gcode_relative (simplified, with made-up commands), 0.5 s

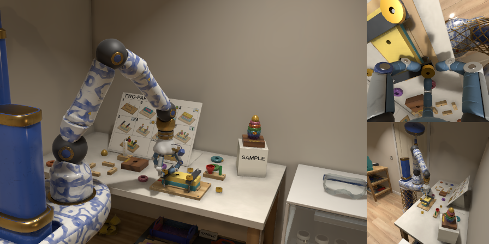R 351 -209 69, 0 0 -100, -59 81 0, 33, tips 0 -24 132, 22 12 132, -21 12 132. Base. Camera -926 -797 708, 89 36 -29, 39 -92 4

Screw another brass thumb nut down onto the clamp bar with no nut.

G91 G1 X0.1 Y-0.3 Z-0.3 A-0.2 B0.0 C7.6 S27.5
M100 (thumb) 0.0 3.7 0.0
M100 (index) -3.1 -1.6 0.1
M100 (middle) 2.9 -1.6 0.1
